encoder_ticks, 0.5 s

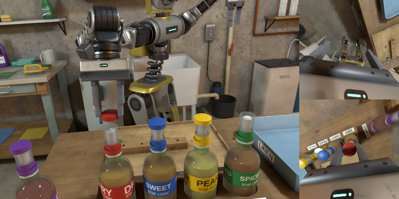R joints 77 86 -54 61 -111 95 29, 351 -715 303, 16 -24 -96, -85 -52 -1, 41. L joints 136 34 -105 98 -51 97 -118, 382 128 427, 0 0 -100, 0 -100 0, 110. Torso joints 473. Base. Camera 717 -1050 529, -55 74 -38, 82 57 -5
2925,3030,1433,2737,790,3125,2377,41,3593,2431,855,3163,1463,3150,702,110,473,0,0,2048

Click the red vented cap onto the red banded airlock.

2912,3024,1427,2720,788,3103,2369,27,3593,2430,855,3163,1464,3150,702,110,473,0,0,2048
